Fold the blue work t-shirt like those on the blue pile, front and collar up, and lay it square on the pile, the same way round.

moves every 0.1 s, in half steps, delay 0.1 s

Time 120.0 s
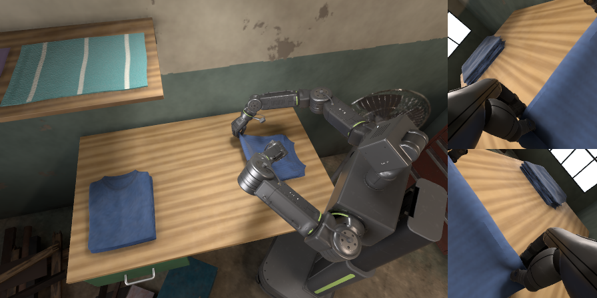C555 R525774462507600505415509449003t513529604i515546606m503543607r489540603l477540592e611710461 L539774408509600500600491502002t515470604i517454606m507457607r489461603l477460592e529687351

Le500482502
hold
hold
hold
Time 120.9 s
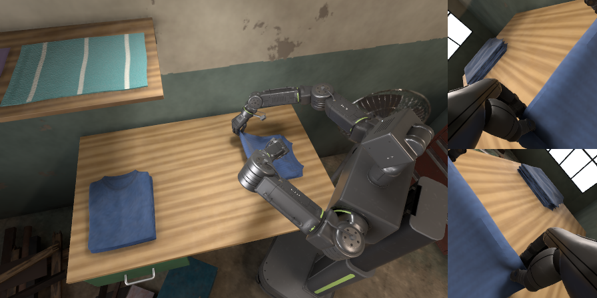C555 R525770462506600504414508449003t513529604i515546606m503543607r489540603l477540592e612706462 L539770408508600500600492502002t515470604i517454606m507457607r489461603l477460592e529685351

R504456498498500506500 L502458496e502476496
R504450498496502506500 L502454496500502506500e508462498
R506446498496502508500 L504448498e514452501
R506440498496502508500 L504444498500502506500e516448499
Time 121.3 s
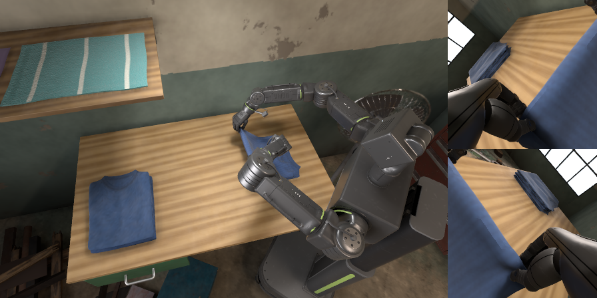C555 R525763462503600502414504449003t513529604i515546606m503543607r489540603l477540592e615703463 L539763408505600500600495501002t515470604i517454606m507457607r489461603l477460592e530679350

R506438498496500508500 L504438496500500506500e518446499
R506434498496500508500 L502436496500500506500e518444495
R504430498493502510500 L502432496500500506500e520442493
R504428496493502510500 L502430498500502508500e523442491
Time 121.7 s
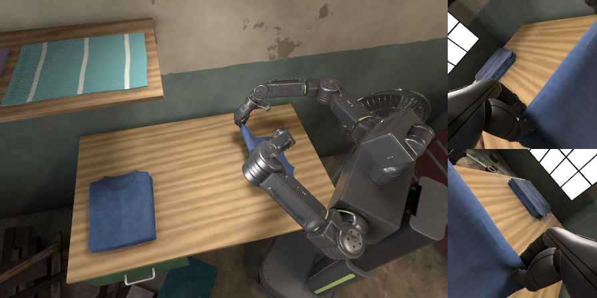C555 R526754462499600500414499449003t513529604i515547606m503544607r489540603l477540592e617700465 L539754408502600500600498501002t515470604i517454606m507457607r489461603l477460592e532672350

R504426498493502510500 L502428496500502508500e525442491
R504426496493502510500 L502428496502500508500e527442490
R504424498493502510500 L502428496502500508500e529442488
R504426498493502510500 L500428496500502508500e529444486
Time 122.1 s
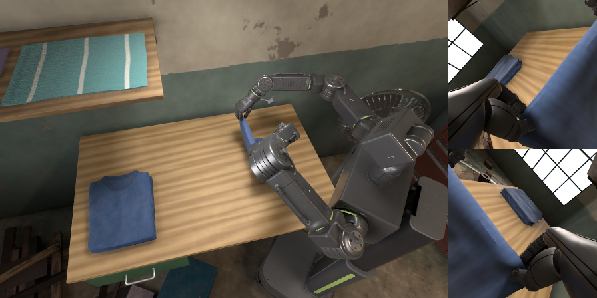C555 R526741462493600496413491451003t513529604i515547606m503544607r489540603l477540592e622696466 L539741408497600501600503500002t515470604i517454606m507457607r489461603l477460592e537660348

R502426496495502510500 L500428496500502508500e529448486
R500428496495502510500 L498430496500502508500e527450484
R500430496496504508500 L496432496500502508500e527454482
R500432496496504508500 L494434496502504508500e525458481
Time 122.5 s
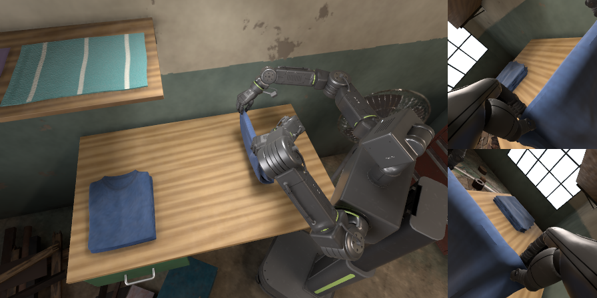C555 R526729462487599493413485452003t513530604i515547606m503544607r489540603l477540592e624692467 L539729408493600501600507499002t516470604i517454606m507457607r489461603l477460592e542651345

R500436496496504508500 L494436494502504508500e523462479
R498438496 L492438494500504508500t501469484e521466479
R498444496498502506500 L492442492500502508500e519470481
R498446496498502506500 L490446493500502508500e519472483
